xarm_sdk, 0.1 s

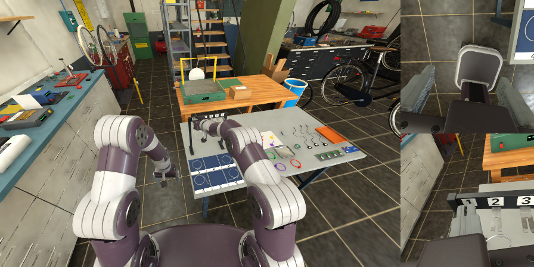R 698 17 327, 81 44 -39, 44 -89 -10, 2. L 381 163 171, 0 0 -100, 0 -100 0, 94. Base. Camera 26 -1 854, 72 -2 -69, -2 -100 0
right.set_servo_cartesian([697.9, 17.1, 326.7, -165.5, -66.2, 12.9])
right.set_gripper_position(21)
left.set_servo_cartesian([380.8, 162.7, 171.0, 179.9, 0.1, 0.0])
left.set_gripper_position(850)
base.move(0.0, 0.0, 0.0)

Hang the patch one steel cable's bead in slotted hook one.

right.set_servo_cartesian([699.7, 16.9, 325.2, -165.5, -66.3, 12.9])
right.set_gripper_position(0)
left.set_servo_cartesian([380.5, 162.6, 171.0, 179.9, 0.1, 0.0])
base.move(-0.2, -0.2, 0.0)
